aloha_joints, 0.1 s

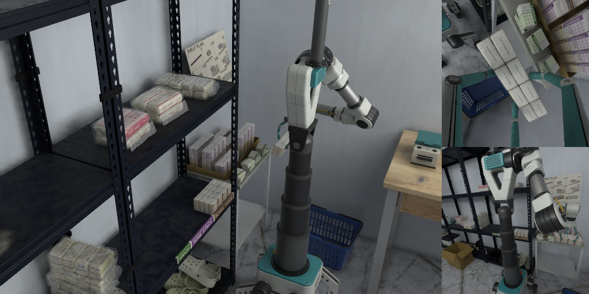R joints -42 18 24 126 31 -71 52, 231 -468 825, 32 -1 -95, 48 -86 17, 80, tips 0 -50 200, 31 20 200, -45 25 200. Torso joints 532. Base. Camera -546 1796 2117, 41 -77 -49, -89 -46 0
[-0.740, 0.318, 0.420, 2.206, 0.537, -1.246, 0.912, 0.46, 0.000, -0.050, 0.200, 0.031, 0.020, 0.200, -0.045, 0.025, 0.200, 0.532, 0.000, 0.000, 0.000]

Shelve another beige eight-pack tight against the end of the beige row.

[-0.733, 0.240, 0.332, 2.167, 0.426, -1.181, 0.908, 0.37, 0.000, -0.046, 0.200, 0.017, 0.012, 0.197, -0.037, 0.026, 0.200, 0.532, 0.000, 0.000, 0.000]
